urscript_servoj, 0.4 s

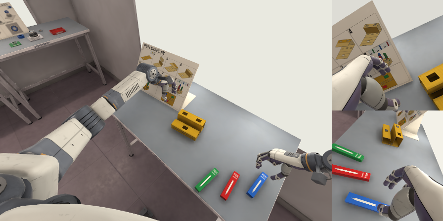R joints 10 53 -19 96 86 -68 -36, 449 -304 939, -22 13 -97, 63 77 -4, 43, tips 15 18 124, 24 76 126, 6 76 125, -10 40 67, -21 39 59. L joints 51 25 -42 62 55 -57 3, 713 177 991, -5 -18 -98, -95 32 -1, 64, tips 15 -7 124, 23 -86 125, 6 -86 125, -10 -40 66, -21 -40 59. Torso joints 849. Camera 124 22 1558, 63 19 -75, 29 -96 0
servoj([0.1828, 0.9306, -0.3358, 1.6776, 1.4928, -1.1876, -0.6253]) # right
rq_move(140) # right
set_thumb([0.015, 0.018, 0.124]) # right
set_index([0.024, 0.076, 0.126]) # right
set_middle([0.006, 0.076, 0.125]) # right
set_ring([-0.010, 0.040, 0.067]) # right
set_little([-0.021, 0.039, 0.059]) # right
servoj([0.8936, 0.4325, -0.7338, 1.0836, 0.9622, -1.0027, 0.0506]) # left
rq_move(84) # left
set_thumb([0.015, -0.007, 0.124]) # left
set_index([0.023, -0.086, 0.125]) # left
set_middle([0.006, -0.086, 0.125]) # left
set_ring([-0.010, -0.040, 0.066]) # left
set_little([-0.021, -0.040, 0.059]) # left
set_torso([0.849])

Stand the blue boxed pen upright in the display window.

servoj([0.1368, 0.9520, -0.3085, 1.6790, 1.5230, -1.1589, -0.8076]) # right
set_little([-0.022, 0.039, 0.060]) # right
servoj([0.9037, 0.4355, -0.7296, 1.0639, 0.9707, -1.0084, 0.0331]) # left
rq_move(83) # left
set_middle([0.006, -0.087, 0.125]) # left
